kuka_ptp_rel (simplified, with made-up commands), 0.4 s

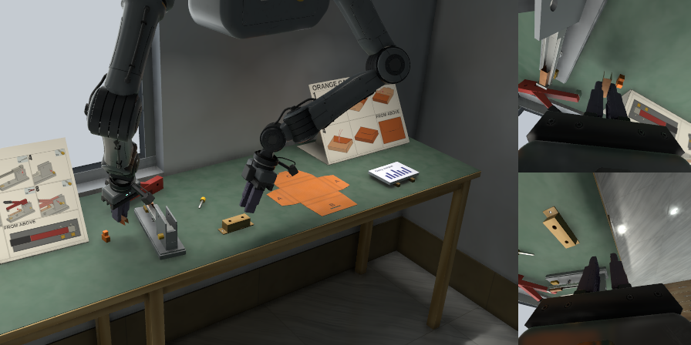R joints -35 22 -62 101 23 -43 -36, -1 8 133, 10 32 -94, -97 24 -2, 22. L joints -31 34 -24 96 -4 -35 55, 230 278 86, 35 -7 -93, -18 97 -14, 12. Torso joints 678. Base. Camera -1145 941 970, 68 -58 -45, -63 -77 4

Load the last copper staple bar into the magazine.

R: PTP_REL {A1 0.01, A2 -0.08, A3 -0.03, A4 -0.06, A5 0.03, A6 0.01, A7 -0.02}
L: PTP_REL {A1 5.90, A2 -0.62, A3 -5.98, A4 0.75, A5 -9.81, A6 1.42, A7 -7.05}
L: GRIP(8.8)
